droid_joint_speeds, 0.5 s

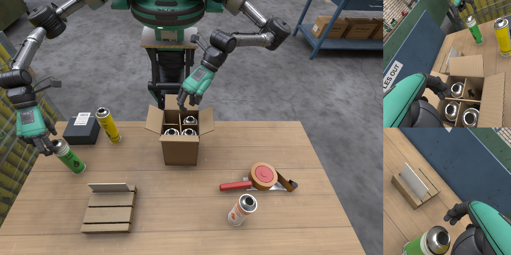R joints 43 60 -44 80 75 -52 -10, 560 -384 214, -1 1 -100, 95 31 -1, 67, tips 15 6 124, 23 88 126, 7 88 125, -10 40 66, -21 39 60. L joints 54 50 -53 115 68 -68 6, 455 97 306, 0 -1 -100, -66 75 0, 57, tips 15 -11 125, 24 -83 126, 7 -83 125, -10 -40 66, -22 -39 60. Torso joints 373. Base. Camera 946 72 784, -62 4 -78, 2 100 3

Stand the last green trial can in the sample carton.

[-0.03, -0.04, -0.01, -0.05, -0.01, 0.06, -0.03, 0.44, 0.000, 0.016, 0.000, 0.000, -0.010, 0.000, 0.000, -0.017, 0.000, 0.000, 0.000, 0.000, 0.000, 0.000, 0.000, 0.00, 0.00, 0.00, 0.00, 0.00, 0.00, 0.00, 0.40, 0.000, 0.000, 0.000, 0.000, 0.000, 0.000, 0.000, 0.000, 0.000, 0.000, 0.000, 0.000, 0.000, 0.000, 0.000, 0.000, 0.000, 0.000, 0.000]
